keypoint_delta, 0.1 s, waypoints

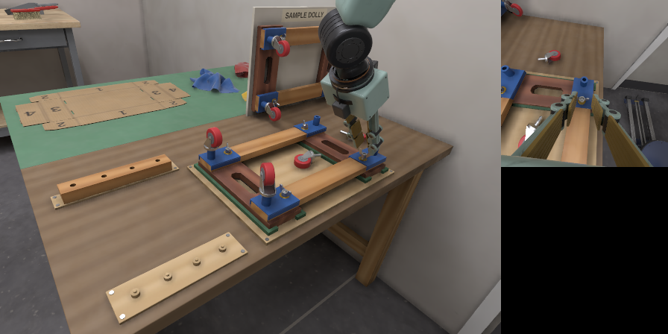R 341 379 746, 46 82 34, 61 -1 -79, 36. Base. Camera 1297, 4 54 84, 100 -7 0

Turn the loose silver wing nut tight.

R512489507485516476473516492 B500500500
